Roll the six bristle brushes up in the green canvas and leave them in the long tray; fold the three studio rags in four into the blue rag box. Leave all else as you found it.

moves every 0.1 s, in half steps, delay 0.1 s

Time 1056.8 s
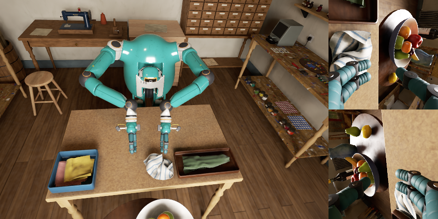C543 R473713395508567426497574567040t500471645i512528646m488528647e405663478 L515713398500567425504426433040t500529646i512472647m488472647e574655484

B503510496
B502508496
B502506497
B501504498
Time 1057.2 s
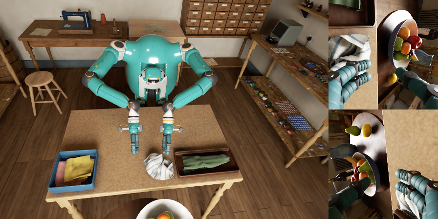C543 R474713394507567426498574567040t500471645i512528646m488528647e408663478 L517713396499567426503426433040t500529646i512472647m488472647e576655482

B501502499
hold
hold
hold
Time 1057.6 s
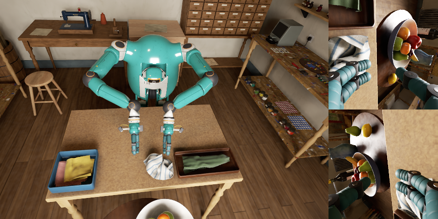C543 R475713394507567426498574567040t500471645i512528646m488528647e408663478 L517713396499567426502426433040t500529646i512472647m488472647e577655481

hold
R500502504500496504500 L504498504502502502500
R500502508499490510500 L507496508502506506500
R499502512499488514500 L511494513504508508500
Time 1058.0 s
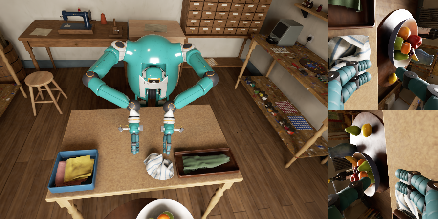C543 R475713395507567426495574567040t500471645i512528646m488528647e408663478 L517713396498567426503426433040t500529646i512472647m488472647e577655482

R501502514499486514500t500501500m500499500 L513494515505508508500
R501504516497486516500i500499500 L515494515505508510500
R499506516497484518500i500499500 L515492515505508510500
R501506516499482518500 L515492517505510510500
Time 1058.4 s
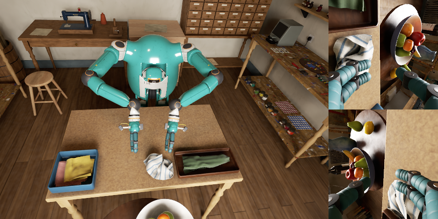C543 R475714398507567426477573564038t500472645i512527646m488527647e407661478 L521711400487570429504429429040t500529646i512472647m488472647e586653485

R499502516499482518500 L515490517505510512500
R499504518499482520500 L517492519505510512500
R501504518497480520500m500499500 L519490519505512512500
R501506518497480520500t500501500i500499500 L517490519505512514500
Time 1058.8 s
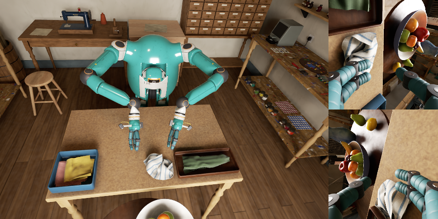C543 R475715401507567426460570559038t500472645i512527646m488527647e406659478 L523710404477571433504432427040t500529646i512472647m488472647e593652488

R501506518499480522500i500500501 L517490519505510514500
R501506516499480522500t500504499i500497499m500497499 L515492517507510514500
R501506514497482520500t500501500i500500501m500499500 L515494517507510514500
R501506514497482518500i500499500e500484500 L513494517507510514500
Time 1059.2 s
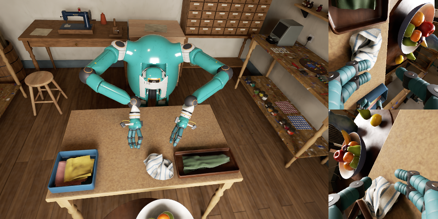C543 R475716406508567426439562549034t500474645i512525646m488525646e405657479 L527708408463571440506437423040t500529646i512472647m488472647e602651494

R501506512499482518500 L511492517507510514500t500498500i500501500m500501500
R501508512499482518500 L511492517507510514500t500499500e519492517
R501510510499482518500i500499500 L511494517507508514500
R503510510497482520500t500501500m500499500 L509492515507508514500
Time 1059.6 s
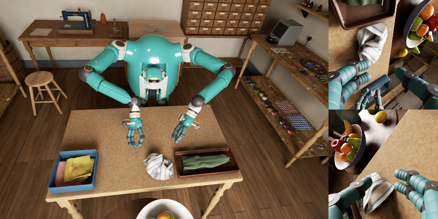C543 R476717408509567426427555541035t500474645i512526647m488525647e405654479 L529707412453570446506441419038t500528646i512473647m488473647e605650497

R505510510497482520500t500501500 L509494515507510514500
R505512510499480518500t500504499i500497499m500497499 L509492513507508514500
R503512510499480518500t500499500i500499500m500499500 L509492515507508514500
R503514510497480520500t500503499i500497499m500497499 L507494514509508515500
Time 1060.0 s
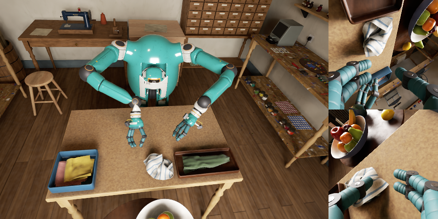C543 R477720410510567427415544529031t500476645i512524646m488524646e406653478 L530705415442567453507447416038t500528646i512473647m488473647e609652500

R505514510497480520500t500499500i500501500m500501500 L507496514509508517500
R505514510497482518500t500503500i500498500m500498500 L507494514509508517500
R505516508497482518500t500500501i500499501m500500501 L509494515509508517500
R505516508497482518500t500502500i500498500m500498500 L507494514509508517500
